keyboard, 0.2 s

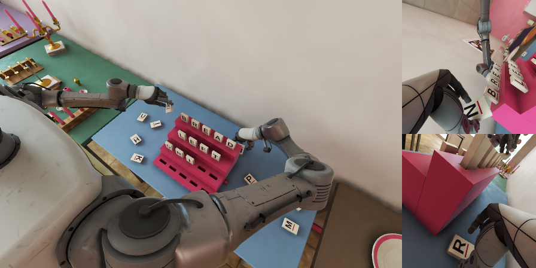R 192 814 459, -2 100 0, -91 -2 42, 36, tips 13 15 134, 16 86 136, 7 47 80, -11 43 71. L -170 639 594, 68 72 14, -72 62 30, 22, tips 14 -24 134, 16 -74 135, 7 -48 68, -11 -46 60. Base. Camera 852, -1 83 55, 100 2 0

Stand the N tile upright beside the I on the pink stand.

L> d22 r15 s46 i7 l6 x15
